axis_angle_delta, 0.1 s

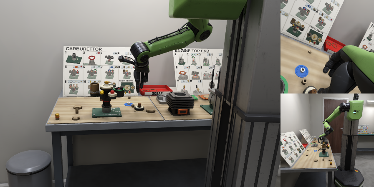R 199 -458 111, 0 -11 -99, -16 -98 10, 35, tips 15 22 124, 24 72 125, 6 72 125, -10 40 66. Base. Camera 220 719 414, -2 -96 -27, -100 1 4

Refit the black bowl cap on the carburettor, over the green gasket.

position: -0.6 -0.4 -2.9; rotation: 0.95 0.10 -0.30 2.3; gripper: 3.1; thumb: 0.0 0.2 0.0; index: 0.0 -0.4 0.0; middle: 0.0 -0.2 0.0; ring: 0.0 0.0 0.0
base: 0.0 0.0 0.0
